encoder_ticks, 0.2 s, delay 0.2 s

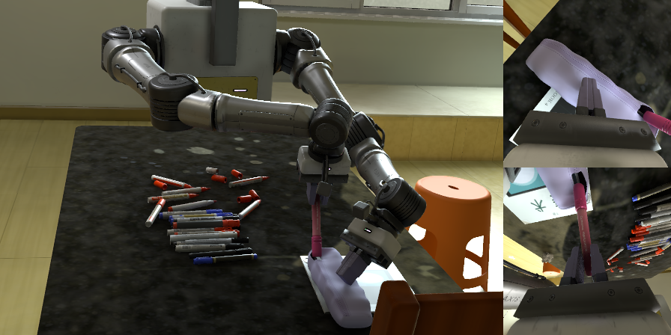R joints 84 0 -83 54 -81 99 69, 578 53 148, -31 8 -95, -24 -97 0, 15. L joints 64 4 -40 32 -102 67 -67, 738 46 50, 19 -68 -70, -96 -27 0, 0. Torso joints 233. Base. Camera 1797 -585 654, -88 35 -32, 35 93 6
3004,2050,1100,2664,1125,3172,2833,15,2777,2092,1594,2417,882,2815,1290,0,233,0,0,2048

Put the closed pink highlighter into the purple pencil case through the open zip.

2998,2060,1097,2676,1123,3168,2833,0,2773,2093,1592,2423,881,2814,1294,0,233,0,0,2048
